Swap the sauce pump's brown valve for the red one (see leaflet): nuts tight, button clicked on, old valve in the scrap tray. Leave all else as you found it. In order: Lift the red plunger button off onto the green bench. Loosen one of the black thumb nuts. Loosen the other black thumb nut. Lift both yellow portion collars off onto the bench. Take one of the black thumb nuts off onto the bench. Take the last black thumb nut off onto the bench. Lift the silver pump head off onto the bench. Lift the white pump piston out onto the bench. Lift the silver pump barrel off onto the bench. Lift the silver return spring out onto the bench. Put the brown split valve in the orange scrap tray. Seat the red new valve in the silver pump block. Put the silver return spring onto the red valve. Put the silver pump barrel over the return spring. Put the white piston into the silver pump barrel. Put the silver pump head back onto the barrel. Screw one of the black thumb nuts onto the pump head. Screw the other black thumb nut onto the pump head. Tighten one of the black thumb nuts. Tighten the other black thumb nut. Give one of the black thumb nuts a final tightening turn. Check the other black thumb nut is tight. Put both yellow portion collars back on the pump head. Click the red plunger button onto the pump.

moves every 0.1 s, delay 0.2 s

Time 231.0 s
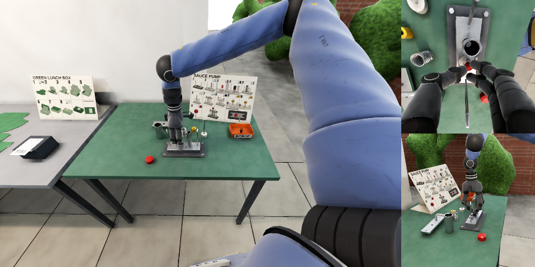C543 R476637383500600495499495400000t500487676i515513678m485506676e575508382

R499499499
hold
hold
hold
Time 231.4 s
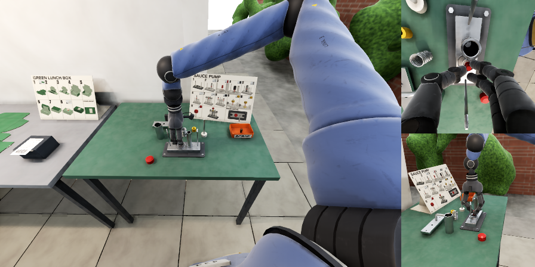C543 R476637383500600496499496400002t500486676i515513679m485508677e576509382

R500500499
R500502500
R499504501
R499504501
R499503500
R499502499
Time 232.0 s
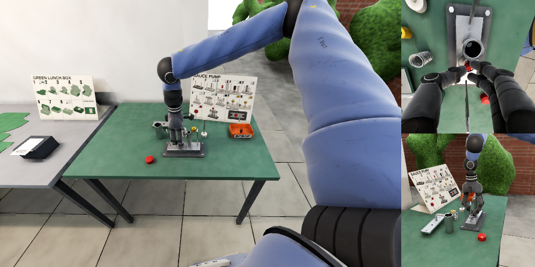C543 R476639384500600495500495400002t500486676i515513679m485509677e576510383

R499502499
R500503499
R500503499
hold
